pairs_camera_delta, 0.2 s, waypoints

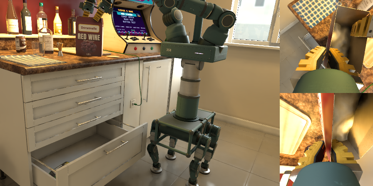R -359 -465 1441, -30 94 14, 19 20 -96, 3. L -266 -452 1355, -56 81 15, -13 -26 96, 1. Camera 936, 6 -96 -28

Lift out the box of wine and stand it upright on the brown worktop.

R: position x=-1 y=+10 z=+6 rotation rx=-0.3 ry=-0.7 rz=+0.1 grip=-3 | L: position x=-4 y=+9 z=+8 rotation rx=+0.1 ry=-0.4 rz=+1.0 grip=-1
